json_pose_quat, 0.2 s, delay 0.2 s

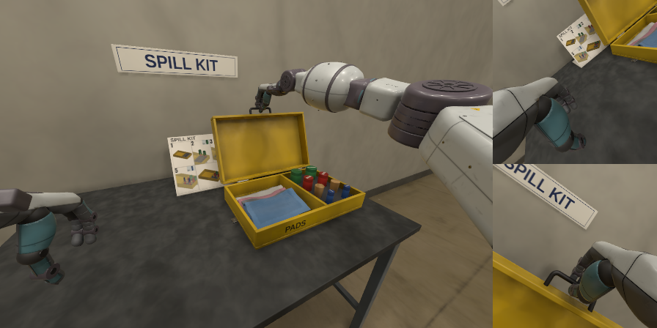R 1081 -502 404, 57 1 -82, 82 2 57, 5, tips 21 46 153, 30 72 154, 5 72 154. L 619 166 183, 0 0 -100, -98 20 0, 62, tips 21 -17 153, 30 -99 154, 6 -99 154. Base. Head -25 22. Camera 263 -39 463, 84 -39 -38, -42 -91 0
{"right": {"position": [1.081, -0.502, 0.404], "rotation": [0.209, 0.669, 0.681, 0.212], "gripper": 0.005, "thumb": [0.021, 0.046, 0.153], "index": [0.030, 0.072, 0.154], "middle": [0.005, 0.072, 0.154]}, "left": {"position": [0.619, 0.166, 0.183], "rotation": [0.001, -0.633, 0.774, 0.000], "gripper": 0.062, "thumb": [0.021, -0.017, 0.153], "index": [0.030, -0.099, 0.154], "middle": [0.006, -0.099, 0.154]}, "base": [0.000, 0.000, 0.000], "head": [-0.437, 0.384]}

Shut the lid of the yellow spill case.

{"right": {"position": [1.063, -0.502, 0.411], "rotation": [0.221, 0.665, 0.677, 0.223], "gripper": 0.000, "thumb": [0.024, 0.063, 0.147], "index": [0.029, 0.061, 0.150], "middle": [0.006, 0.066, 0.152]}, "left": {"rotation": [0.002, -0.632, 0.775, -0.001], "index": [0.030, -0.098, 0.154]}}
